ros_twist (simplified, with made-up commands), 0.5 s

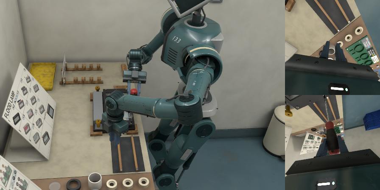R 296 85 217, 10 79 -60, -99 11 -2, 33. L 398 334 179, 0 -1 -100, -61 80 -1, 20. Base. Camera 461 1297 1124, -14 -80 -59, -99 12 7

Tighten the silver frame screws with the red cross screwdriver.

right_twist: {linear: {x: 0.004, y: 0.001, z: 0.000}, angular: {x: 0.00, y: 0.01, z: 0.25}}
right_gripper: {position: 0.020}
left_twist: {linear: {x: 0.000, y: 0.000, z: 0.000}, angular: {x: 0.00, y: 0.00, z: 0.00}}
left_gripper: {position: 0.020}
cmd_vel: {linear: {x: 0.000, y: 0.000}, angular: {z: 0.000}}
